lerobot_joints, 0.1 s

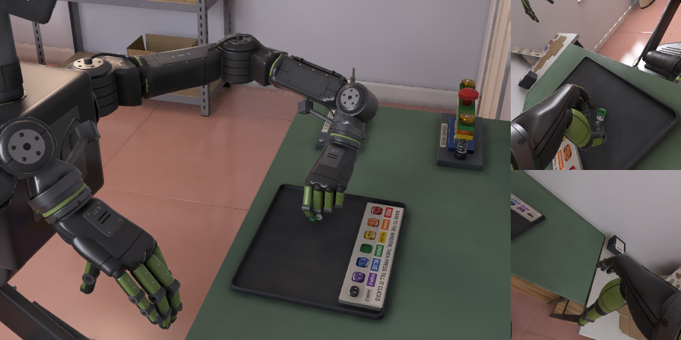R joints 114 72 -75 128 -92 94 -125, 384 -273 212, 0 0 -100, 100 0 0, 96, tips 15 -12 123, 21 106 124, 4 106 125, -13 107 122, -28 104 102. L joints 90 52 -93 75 129 -81 -83, 493 255 17, 0 -3 -100, 21 98 -3, 15, tips 18 -26 106, 17 -68 108, 6 -43 74, -10 -40 66, -21 -39 59. Torso joints 248. Base. Camera 745 -843 789, -28 81 -52, 94 33 0
{"right_j1.pos": 114.2, "right_j2.pos": 72.1, "right_j3.pos": -75.1, "right_j4.pos": 127.6, "right_j5.pos": -91.8, "right_j6.pos": 94.4, "right_j7.pos": -125.3, "right_grip.pos": 100, "right_thumb_x.pos": 14.9, "right_thumb_y.pos": -12.0, "right_thumb_z.pos": 123.1, "right_index_x.pos": 21.1, "right_index_y.pos": 105.6, "right_index_z.pos": 124.2, "right_middle_x.pos": 3.9, "right_middle_y.pos": 106.3, "right_middle_z.pos": 125.3, "right_ring_x.pos": -12.5, "right_ring_y.pos": 106.7, "right_ring_z.pos": 121.6, "right_little_x.pos": -28.1, "right_little_y.pos": 104.4, "right_little_z.pos": 102.2, "left_j1.pos": 89.9, "left_j2.pos": 51.9, "left_j3.pos": -92.8, "left_j4.pos": 75.2, "left_j5.pos": 128.8, "left_j6.pos": -80.5, "left_j7.pos": -83.2, "left_grip.pos": 16, "left_thumb_x.pos": 17.6, "left_thumb_y.pos": -25.8, "left_thumb_z.pos": 106.4, "left_index_x.pos": 17.1, "left_index_y.pos": -68.1, "left_index_z.pos": 107.6, "left_middle_x.pos": 6.4, "left_middle_y.pos": -43.5, "left_middle_z.pos": 74.0, "left_ring_x.pos": -10.1, "left_ring_y.pos": -40.1, "left_ring_z.pos": 66.1, "left_little_x.pos": -21.3, "left_little_y.pos": -39.4, "left_little_z.pos": 59.2, "t1.pos": 247.9, "forward.pos": 0.0, "left.pos": 0.0, "turn_left.pos": 0.0}

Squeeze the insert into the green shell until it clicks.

{"right_j1.pos": 114.1, "right_j2.pos": 72.1, "right_j3.pos": -75.1, "right_j4.pos": 127.6, "right_j5.pos": -91.8, "right_j6.pos": 94.4, "right_j7.pos": -125.3, "right_grip.pos": 100, "right_thumb_x.pos": 14.9, "right_thumb_y.pos": -12.0, "right_thumb_z.pos": 123.1, "right_index_x.pos": 21.1, "right_index_y.pos": 105.6, "right_index_z.pos": 124.3, "right_middle_x.pos": 3.9, "right_middle_y.pos": 106.3, "right_middle_z.pos": 125.3, "right_ring_x.pos": -12.6, "right_ring_y.pos": 106.7, "right_ring_z.pos": 121.6, "right_little_x.pos": -28.2, "right_little_y.pos": 104.3, "right_little_z.pos": 102.2, "left_j1.pos": 88.9, "left_j2.pos": 45.2, "left_j3.pos": -91.3, "left_j4.pos": 66.4, "left_j5.pos": 128.2, "left_j6.pos": -93.1, "left_j7.pos": -98.3, "left_grip.pos": 16, "left_thumb_x.pos": 17.5, "left_thumb_y.pos": -25.7, "left_thumb_z.pos": 106.4, "left_index_x.pos": 17.0, "left_index_y.pos": -68.1, "left_index_z.pos": 107.5, "left_middle_x.pos": 6.4, "left_middle_y.pos": -43.5, "left_middle_z.pos": 74.1, "left_ring_x.pos": -10.2, "left_ring_y.pos": -40.0, "left_ring_z.pos": 66.1, "left_little_x.pos": -21.0, "left_little_y.pos": -39.5, "left_little_z.pos": 59.0, "t1.pos": 247.8, "forward.pos": -0.1, "left.pos": -0.1, "turn_left.pos": 0.0}
